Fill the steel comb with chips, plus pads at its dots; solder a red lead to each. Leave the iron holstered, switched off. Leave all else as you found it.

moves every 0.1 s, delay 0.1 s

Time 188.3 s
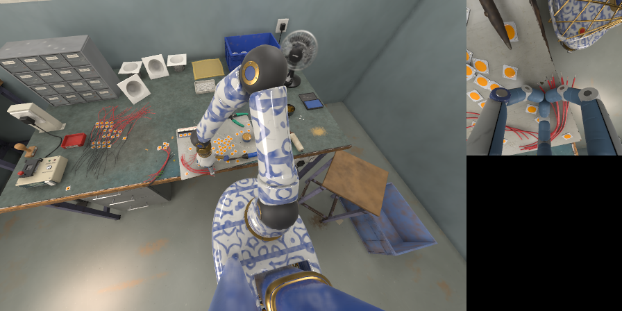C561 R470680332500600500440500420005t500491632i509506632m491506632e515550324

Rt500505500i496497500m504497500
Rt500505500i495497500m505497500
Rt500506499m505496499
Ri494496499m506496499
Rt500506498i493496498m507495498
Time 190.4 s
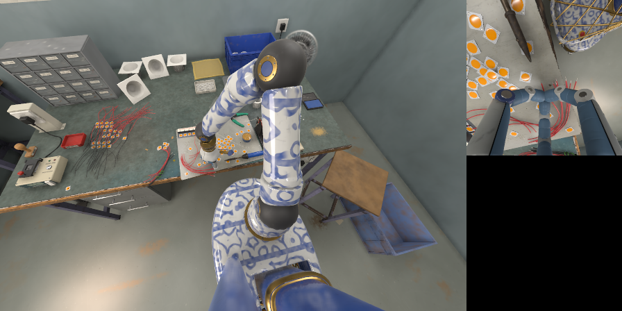C561 R475674335500600500440500420000t500494635i506504635m493505635e524546321

R541483512500499500500
R527476515500496500500
R512468520500491499500
R496466525500483499500
R486468529499476500500
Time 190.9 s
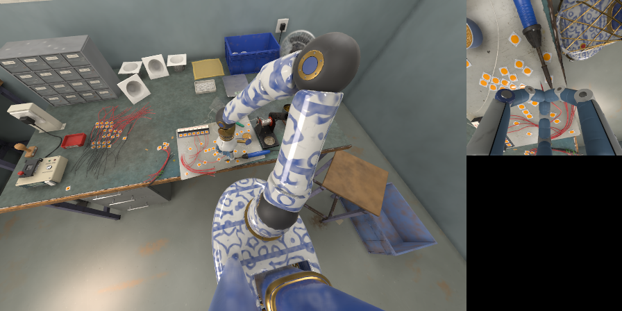C561 R493663343500600501445500416000t500494635i506504635m493505635e539540312

R480474530499469500500e511514519
R476481528500463500500e508519526
R469488522501459500500
R462491515501459500500
R456493509501461500500
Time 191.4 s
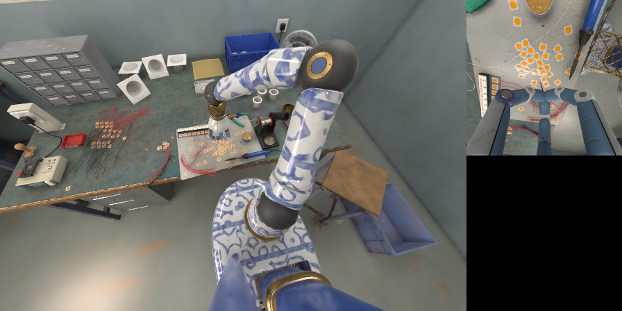C561 R485651356500600499492499400000t500494635i506504635m493505635e543547321

R453495505500463500500
R452496504500466501500
R453496504500470501500
R454496507501475501500
R456500511501480500500
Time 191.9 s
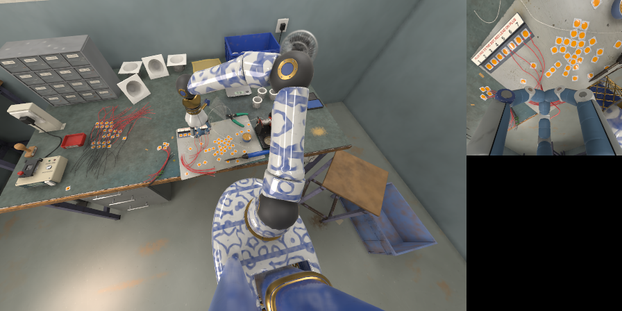C561 R460648360500600499560499420000t500494635i506504635m493505635e531558334

R466513516501488500500
R477528519
R485539519
R489543516
R492544515e489531513
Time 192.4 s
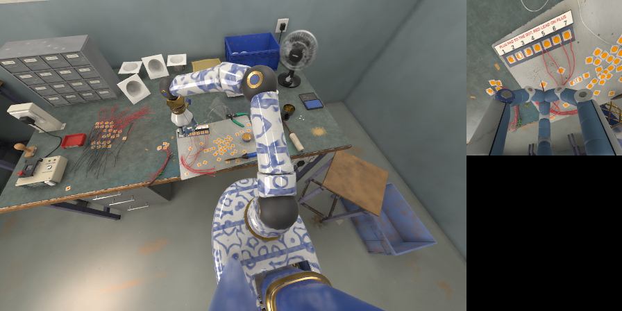C561 R444657368501600499574499433000t500494635i506504635m493505635e516571342

R494543516
R498537515
R500527511
R501515506
hold
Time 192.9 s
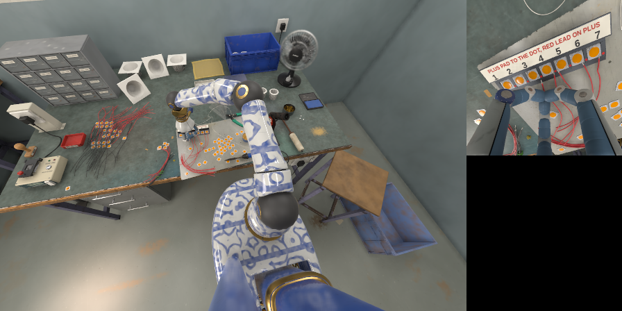C561 R441675375501600499574499433000t500494635i506504635m493505635e511585347

hold
hold
hold
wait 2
R499500499
R497501498
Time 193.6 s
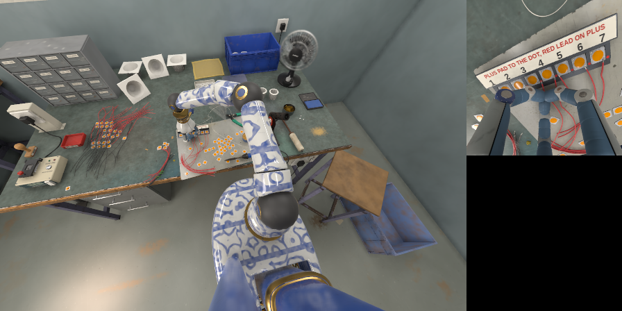C561 R441678376500600500574500433000t500494635i506504635m493505635e511586347

R498502498
R499503499
R500503500
R500502500
R500501500
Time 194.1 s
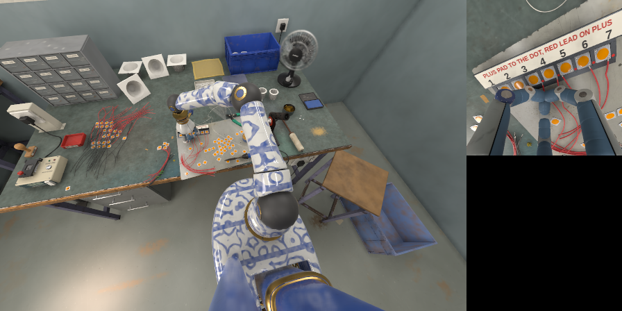C561 R440679376500600500574500432000t500494635i506504635m493505635e510586347

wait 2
Rt500506496i494496495m507495495
Rt500500497i499499496m502498496
Rt500493498i505502498m496502498
Rt500491499i507504499m494503498
Rt500493500i506503500
Rt500496500
hold
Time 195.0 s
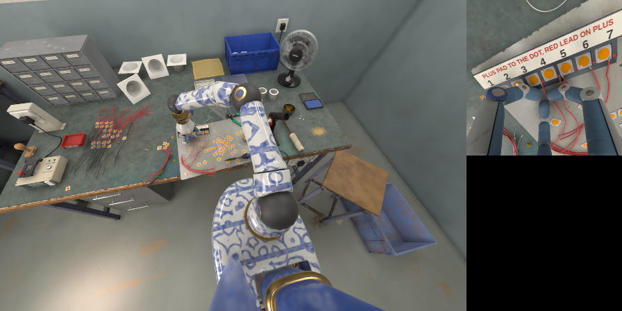C561 R440679376500600500574500432013t500486633i512507633m488507632e510586347

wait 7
R500495500
R501490498
R506483491
R512479481499501501500
R522483465499508501500
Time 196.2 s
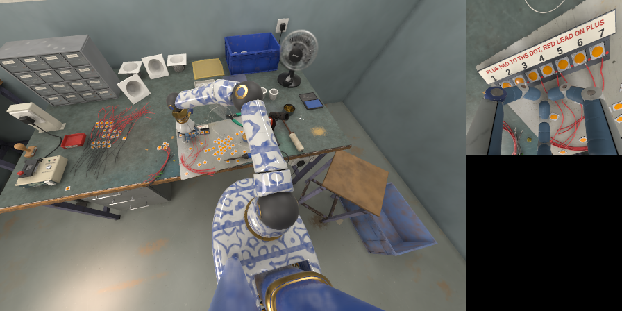C561 R441676374500600500574500432014t500485633i513507633m487508632e511583346

R529492452500516500500
R532499448499528499500e521464484
R530502452498538499500e514467482
R525503459498544500500e506470481
R520503465499545500500e500473480
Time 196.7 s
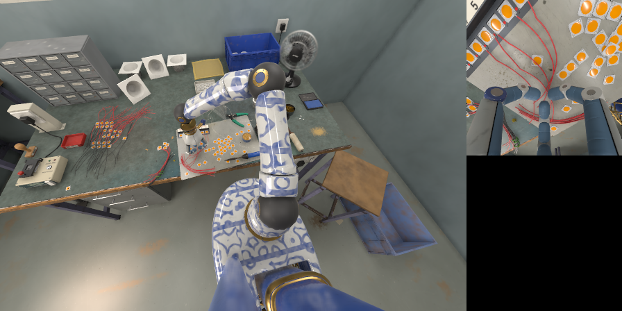C561 R455672352499600500544501410014t500485633i513507633m487508632e522565339

R517504472499545499500
R515505476499544499500
R513506479499544500500
R511507482499543500500
R509507486499536500500
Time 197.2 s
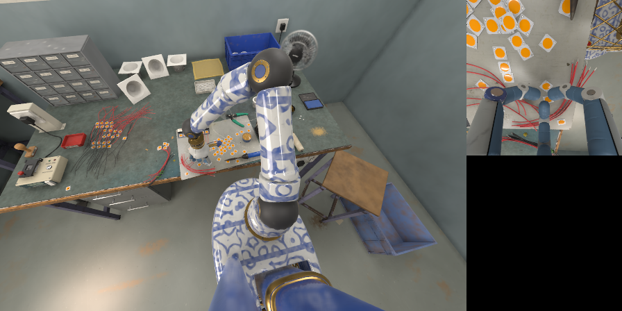C561 R463674338499600501467500406014t500485633i513507633m487508632e519553328

R506506490499527500500
R503503494499515500500
hold
hold
R500499500500500500500
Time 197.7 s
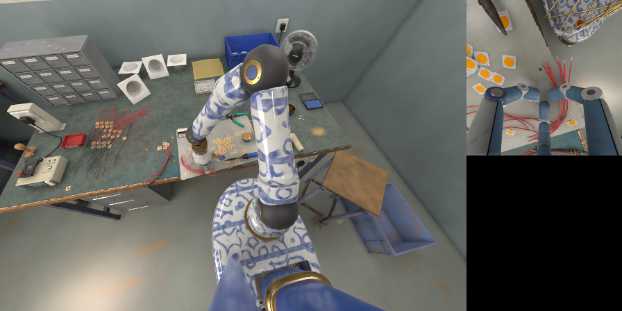C561 R466677333499600500432499427014t500485633i513507633m487508632e515550324

hold
hold
hold
R507500498499508497500
R514500495498516493500
R522500492496525490500
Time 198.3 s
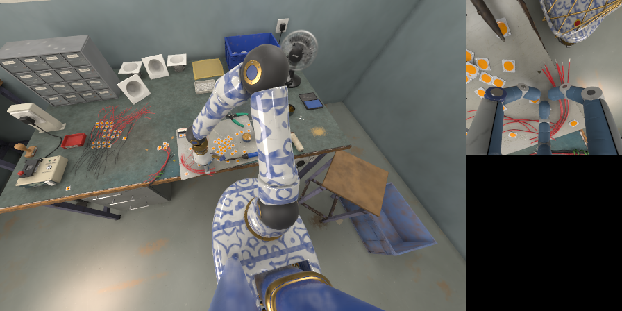C561 R468677332502600499426501432014t500485633i513507633m487508632e515550324

R526501490494530489500
R525502491494528490500
R518503493495522492500
R510504496497512496500
R503505499
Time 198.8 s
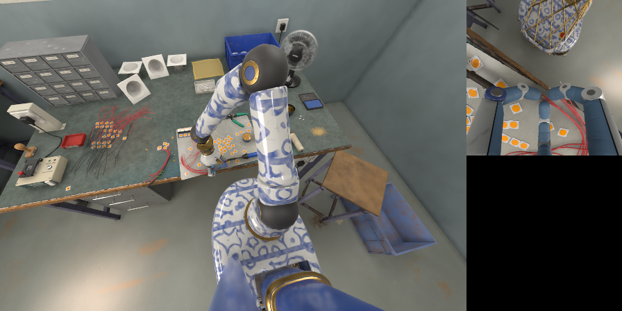C561 R479677328514598487406509467014t500485633i513507633m487508632e515550324

hold
hold
hold
R501500503
R502500506
R502500507
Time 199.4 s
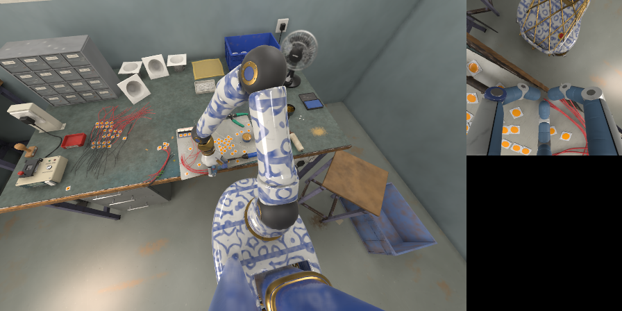C561 R479679328515598486405510470014t500485633i513507633m487508632e515551325

R502500507
R502500507
R502500507
hold
R500499502
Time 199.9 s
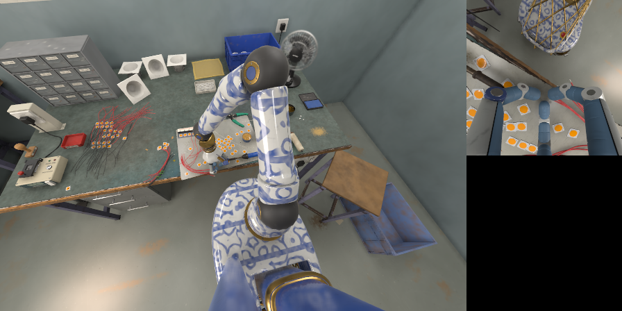C561 R480679331515598486405510470014t500485633i513507633m487508632e516551326

R500496500
R499494500500498500500
R493496500502489503500
R486499500504478506500
R482500500505472508500
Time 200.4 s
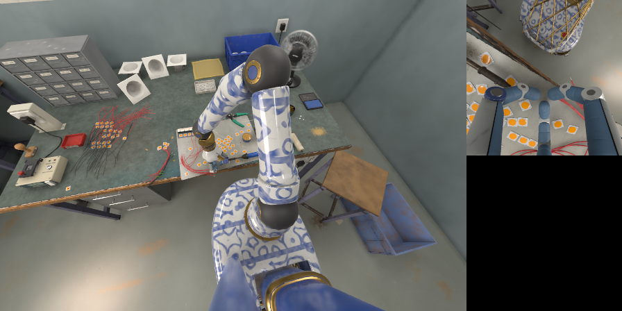C561 R479677332514598487407509465014t500485633i513507633m487508632e516550325

R482500501505471509500e501499499
R483501501504472509500
R484501501503473509500
R489500501502483506500
hold
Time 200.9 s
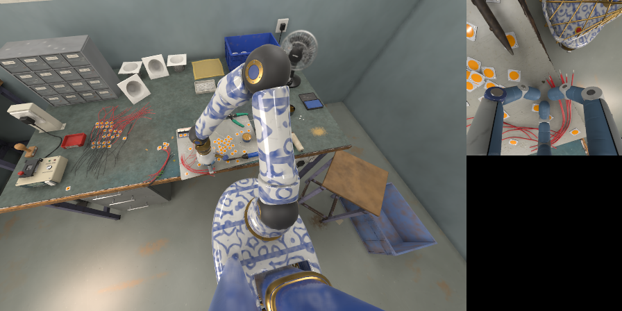C561 R471678333504600499431502428014t500485633i513507633m487508632e517550325

R500500500500499501500
hold
hold
hold
hold
R505498497499509497500
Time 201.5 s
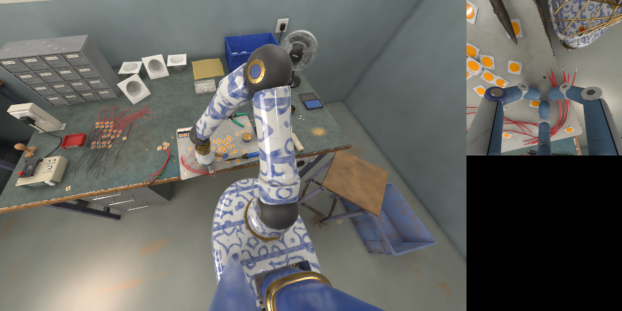C561 R469678333500600500439500421014t500485633i513507633m487508632e517550325

R510498494498519494500
R516499491497529491500
R520500489496535489500
R518501490495532490500
R513503493495525493500
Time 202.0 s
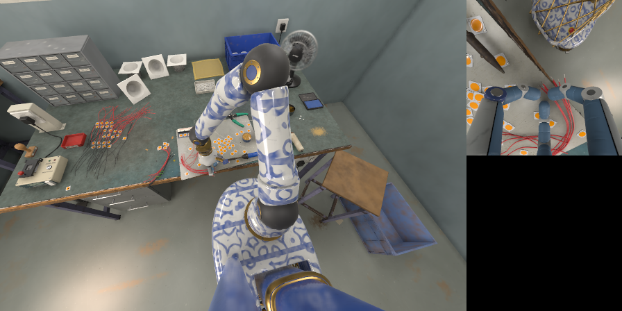C561 R475677330510599494415506448014t500485633i513507633m487508632e515549323

R508505497497514496500
R503504499
R500502500
R500501500
hold
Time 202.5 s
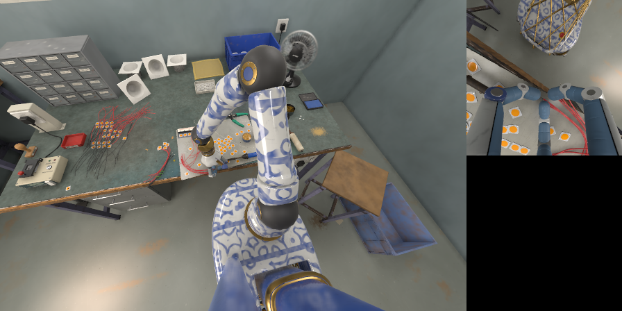C561 R479679328514598487405510469014t500485633i513507633m487507632e514550324

hold
R501500503m500500501
R501500506
R502500507
R502500507m499500501
R502500507
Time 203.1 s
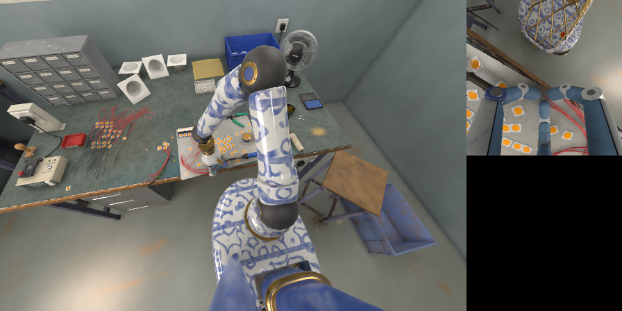C561 R480679329514598487405510469014t500485633i513507633m488507632e515551325

R501500507
R501500505m498500501
hold
R500498500
R499495500500499501500
